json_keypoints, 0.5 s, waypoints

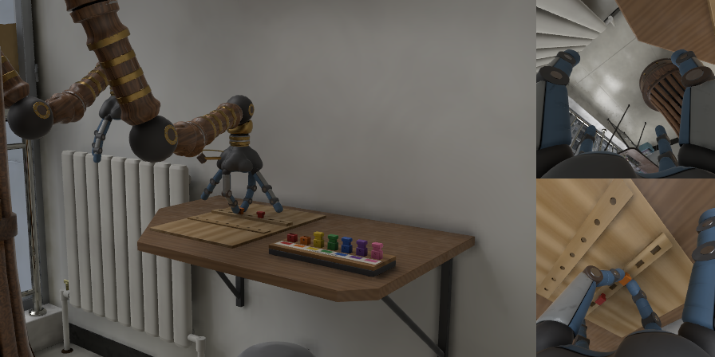R 630 -318 38, 0 0 -100, 99 -17 0, 12, tips 0 -16 179, 141 0 162, 0 15 179, -142 0 161. L 592 85 175, 0 0 -100, 0 -100 0, 195, tips 0 110 179, 110 0 179, 0 -110 179, -110 0 179. Camera -939 -1260 432, 87 47 -17, 48 -88 0
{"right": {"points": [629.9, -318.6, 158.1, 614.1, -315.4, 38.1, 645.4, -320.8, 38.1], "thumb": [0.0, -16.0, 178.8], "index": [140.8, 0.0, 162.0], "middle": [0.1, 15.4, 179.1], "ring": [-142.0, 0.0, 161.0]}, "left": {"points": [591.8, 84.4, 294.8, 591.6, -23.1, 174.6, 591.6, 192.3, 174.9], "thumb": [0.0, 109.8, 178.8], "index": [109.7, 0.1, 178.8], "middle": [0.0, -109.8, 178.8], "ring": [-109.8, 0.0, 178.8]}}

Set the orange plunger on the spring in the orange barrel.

{"right": {"points": [615.0, -338.4, 203.8, 605.1, -336.2, 83.8, 624.8, -339.6, 83.8], "thumb": [0.0, -14.6, 178.4], "index": [137.6, 0.0, 164.2], "middle": [0.1, 11.9, 177.2], "ring": [-138.6, 0.0, 163.8]}, "left": {"points": [591.6, 84.5, 294.9, 591.5, -23.0, 174.7, 591.4, 192.4, 175.0]}}
